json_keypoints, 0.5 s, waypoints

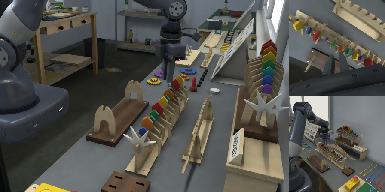R 506 230 171, 0 0 -100, 73 -69 0, 15. Base. Camera 721 -600 491, -30 86 -42, 94 35 4
{"arm": {"points": [506.8, 230.9, 291.0, 493.8, 242.3, 171.0, 519.0, 218.5, 171.0]}, "base": [0.0, 0.0, 0.000]}

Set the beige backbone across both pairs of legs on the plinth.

{"arm": {"points": [611.2, 184.2, 289.4, 594.5, 186.6, 169.4, 628.1, 181.0, 169.4]}, "base": [0.1, 0.1, 0.000]}
